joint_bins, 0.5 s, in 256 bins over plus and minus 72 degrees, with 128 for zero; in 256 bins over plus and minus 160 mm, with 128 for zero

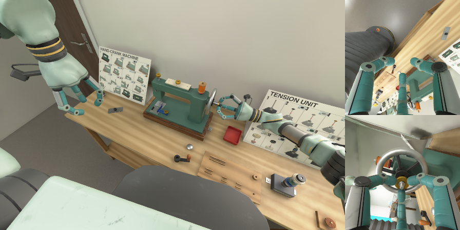R joints 61 33 -87 59 -16 66 -122, 601 -65 213, 17 99 0, -25 4 -97, 26, tips 0 -22 133, 18 9 133, -19 8 132. L joints 141 74 -115 132 -107 123 74, 305 349 398, -1 0 -100, 50 86 -1, 40, tips 0 28 146, 24 -14 147, -24 -14 146. Torso joints 465. Base. Head 16 51. Camera 100 22 695, 61 17 -78, 27 -96 0

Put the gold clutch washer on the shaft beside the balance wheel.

128 125 128 128 128 125 129 20 128 128 128 128 127 128 128 128 128 128 128 128 128 128 128 128 71 128 128 128 128 128 128 128 128 128 128 128 128 128 128 128
